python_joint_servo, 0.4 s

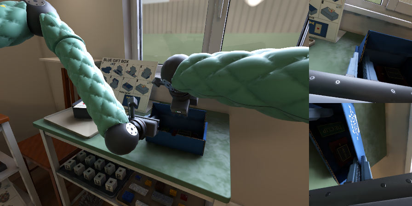R joints 110 59 -108 123 60 -62 -25, 778 -247 901, 67 10 -74, 73 12 67, 6. L joints 112 3 -124 115 31 -99 132, 744 -130 850, 97 15 -19, 16 -99 0, 12. Torso joints 465. Base. Camera 306 -401 1121, 80 48 -37, 52 -85 2
right.servo_j([1.917, 1.025, -1.883, 2.146, 1.040, -1.076, -0.440])
right.gripper.move(0.006)
left.servo_j([1.953, 0.045, -2.170, 1.999, 0.534, -1.736, 2.310])
left.gripper.move(0.012)
torso.move(0.465)
base.move(0.000, 0.000, 0.000)

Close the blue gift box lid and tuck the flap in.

right.servo_j([1.907, 1.039, -1.885, 2.165, 1.023, -1.068, -0.425])
right.gripper.move(0.023)
left.servo_j([1.991, 0.054, -2.140, 2.116, 0.589, -1.797, 2.307])
left.gripper.move(0.032)
